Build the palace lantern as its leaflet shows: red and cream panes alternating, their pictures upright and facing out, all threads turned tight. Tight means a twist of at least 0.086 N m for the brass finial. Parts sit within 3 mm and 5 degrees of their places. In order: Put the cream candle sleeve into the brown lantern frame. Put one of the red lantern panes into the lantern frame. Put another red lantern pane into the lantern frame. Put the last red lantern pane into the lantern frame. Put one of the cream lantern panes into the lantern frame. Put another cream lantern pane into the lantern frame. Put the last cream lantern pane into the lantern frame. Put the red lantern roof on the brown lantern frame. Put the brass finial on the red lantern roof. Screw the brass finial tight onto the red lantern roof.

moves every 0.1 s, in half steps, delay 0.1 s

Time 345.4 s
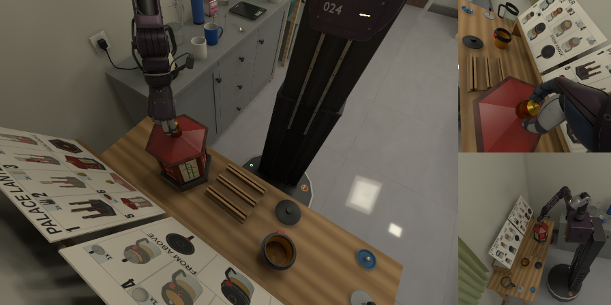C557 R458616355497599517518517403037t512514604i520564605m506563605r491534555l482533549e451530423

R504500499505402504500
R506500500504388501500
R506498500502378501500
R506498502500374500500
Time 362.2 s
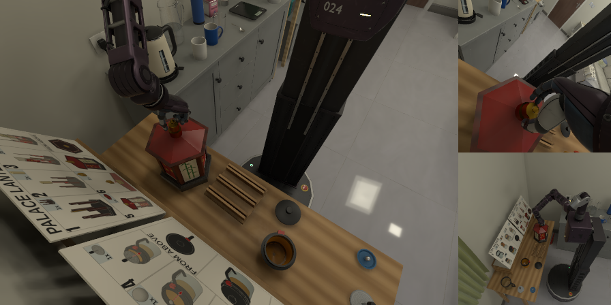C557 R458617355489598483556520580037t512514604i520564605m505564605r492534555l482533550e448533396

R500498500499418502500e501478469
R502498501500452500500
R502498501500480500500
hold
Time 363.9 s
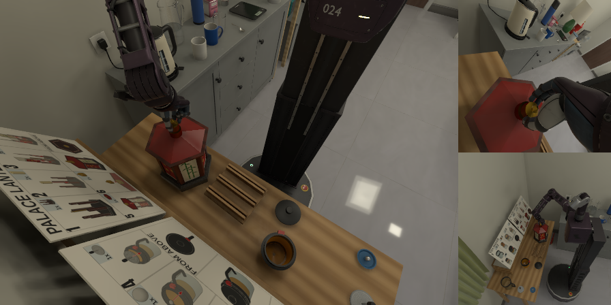C557 R458617355496598480522521595027t512519604i520558605m505559605r492534555l482533550e449530392

Ri500495500m500495500
Rt500503500i499499500m500499500
R502498499t501508499i499497499m500498499r500500499l500500499
Rt501513497i499495498m500496498r500500497l500500498
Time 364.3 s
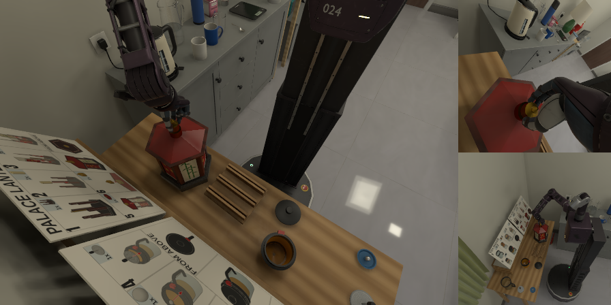C557 R458617355496598480522521595025t512518605i520555606m506556605r492534555l482533550e449530392

hold
R504498501500510500500t501512497i499493498m499494498l501500498
R504498501500532500500t501511498r500500498l501500498
R504498499500562500500r500500498
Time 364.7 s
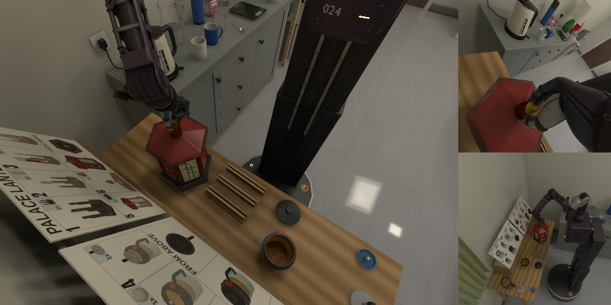C557 R458617355495598480526521594023t513520604i520555605m505556605r492534552l482533547e448530393

R506498500500592500500m500494498r500500498l500500498
R507498498500612500500e498506535
R507498498500618500500r500500498l500500498
R505498497500620500500e498496548
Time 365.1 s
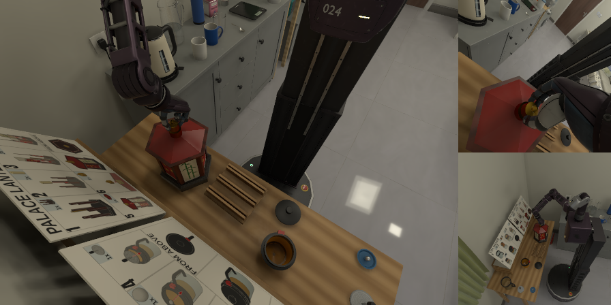C557 R458617355484598487577520560023t512520605i520555605m505555605r492533550l482533545e448532398

R505498497499620502500
R505498497499618502500t501512497m500495498r500501499l500501499
R503498497500620500500
R502498499498620499500
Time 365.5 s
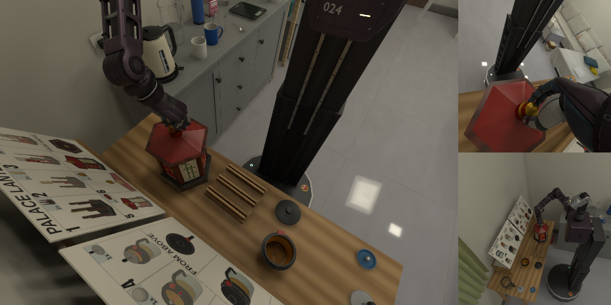C557 R458617354479598504596521484023t512520605i520555605m505555605r492534549l482534544e448532409

R502498499500618500500
R502498499499614502500r500501499l500501499
R502498499500608500500
R502498499498604501500
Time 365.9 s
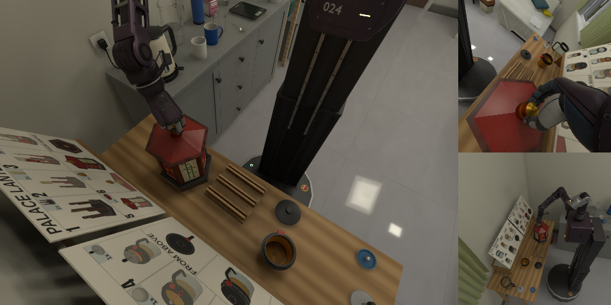C557 R458617354488598518555522420022t511520604i520555605m505556605r492535548l482535543e450531419

R502498501498598501500
R502498501499596502500m500494498r499501499
R502498501500598500500
R502498501500606500500
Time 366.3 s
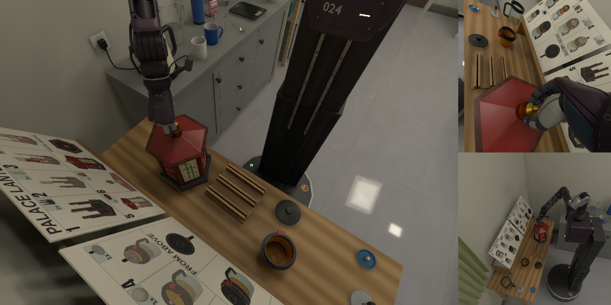C557 R458617354502598521492522403022t511521604i520555605m505556605r492536547l482535543e451532422

R502498501499612502500
R502498501501616502500
R503498503501618502500t504511498m500493498
R503498503499620502500
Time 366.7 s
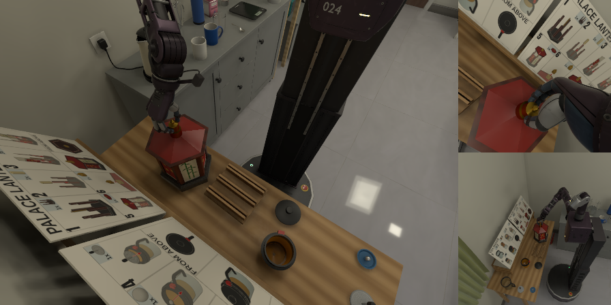C557 R457617354517598514426522436023t511521604i520555605m505556605r491536547l482535543e450535418

R503498503499612502500
R504498501501602502500
R506500502502592501500e493492439
R506500502502582501500e493474431
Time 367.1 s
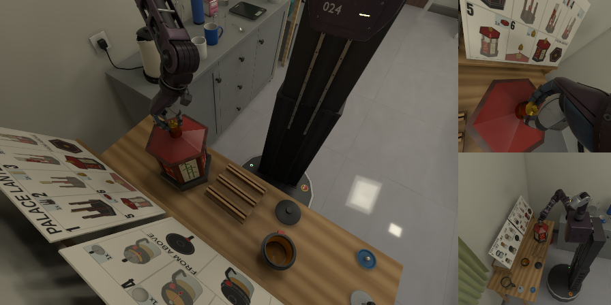C557 R457617354521598499402521504023t512521605i520555605m505556605r491536547l482535543e449537408

R504498499502570501500e494468442
R504498499502546501500e499482462
R502498499502522501500
hold
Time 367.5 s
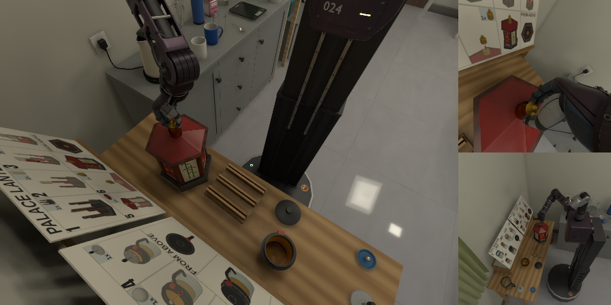C557 R457617355519598491412521543022t513521605i520555605m505556605r491536547l482535543e448533400

hold
R502498499500496500500t501510497m500494498
Rt500504499i500497499m500497499
R505498497500490500500t500499500i500501500m500501500
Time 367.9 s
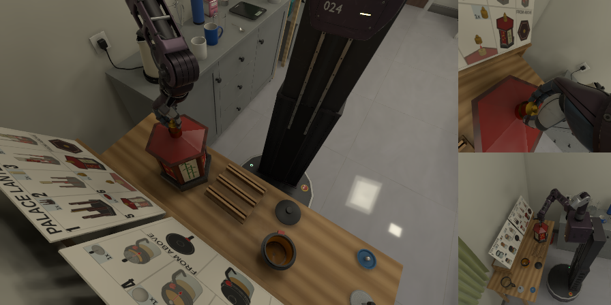C557 R457617355519598491412521543023t513521605i520555605m505556605r491536547l482535543e448533400

R505498497500480500500t500498500i500503500m500503500
R503498497500460500500t500496500i500504500m500504500
R502500499500440500500t500494500i500507500m500507500r500500501l500499501
R502500499500414500500t500496500r500498505l500498505e499492544
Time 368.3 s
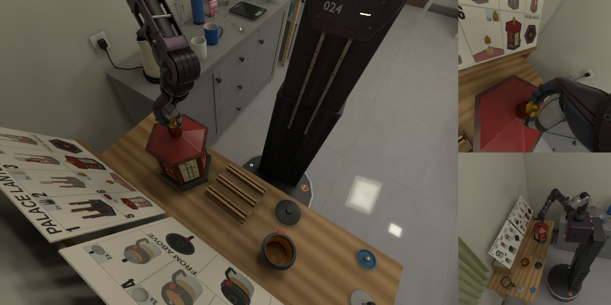C557 R458617354520598495406521526030t512518605i520559605m505560605r491536547l482535543e448532403

R504500499500396500500i500503500m500503500r500499504l500499503
R504498499498388499500r500499506l501498503e507502573
R504498501500384500500l501499503
R502498501500384500500r500499504
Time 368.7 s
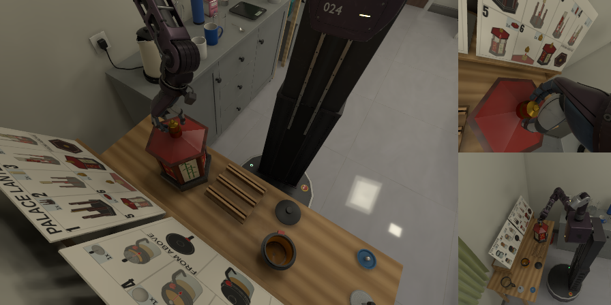C557 R458617354519598509411522459037t512515605i520564605m505564605r491534553l482533547e449532415

R504498499498386499500r500500502
R505500497498390499500l500500501
R504500499498392499500l500500501
R502500499500398500500
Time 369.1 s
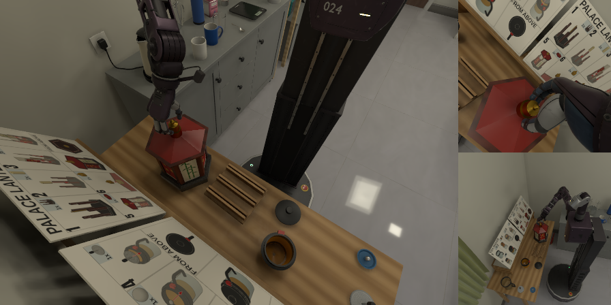C557 R458617355507598520466521408037t512514605i520564605m505564605r491534555l482532549e450531422

R502498499500402500500
R505500497500406500500e499502489
R505498497498404499500t500501500
R506500502500402500500
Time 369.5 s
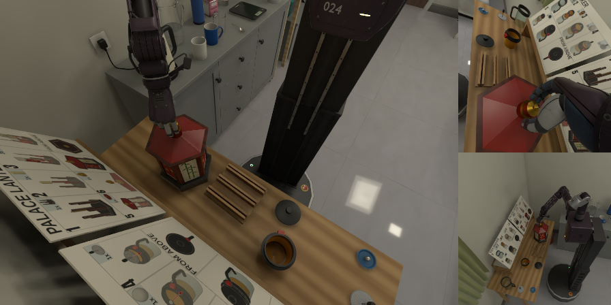C557 R458617355493598520530521407037t512514605i520564605m505564605r491534556l482532550e450531420

R504498501500396500500
R506500502500390500500
R506500500501386498500
R504500501500384500500
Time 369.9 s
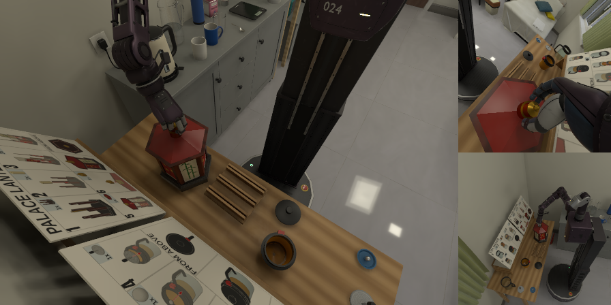C557 R458617355482598511584521450037t512515605i520564605m505564605r491534556l482532550e449532412

R504498501500382500500
R503498503500384500500
R501500502500384500500e499500448
R501500502502384501500
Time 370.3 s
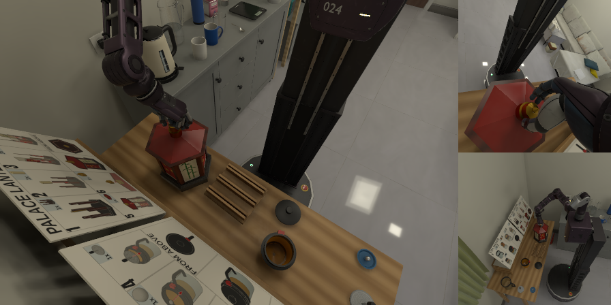C557 R458617355480598494594521526037t512515605i520564605m505564605r491534556l482532550e448533402

R499498502501384502500e501494454
R499498502499386502500
R499500502500400500500e502492473
R500500500500420500500e502486473
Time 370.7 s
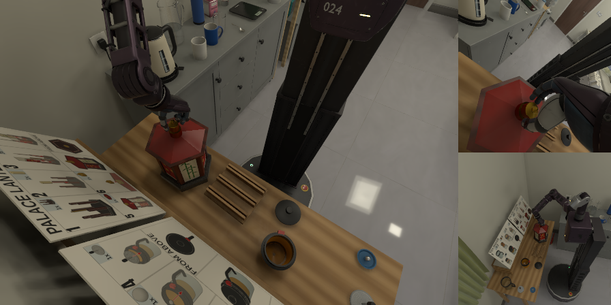C557 R458617355490598482549521585037t512515605i520564605m505564605r491534556l482532550e448532395

R502498501500452500500
R502498499499480502500
hold
hold
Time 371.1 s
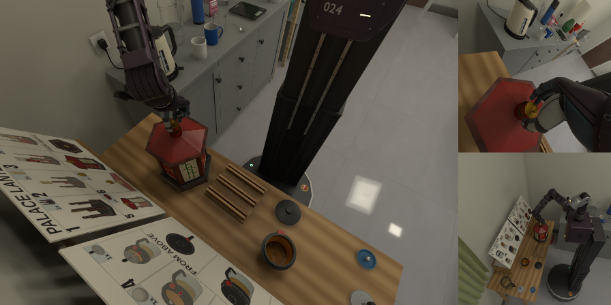C557 R458617355495598480522521595037t512515605i520564605m505564605r491534556l482532550e449531392

hold
Rt500505500i500495500m500495500
hold
Rt500505500i500494500m500495500
Rt500504500i500494500m500494500
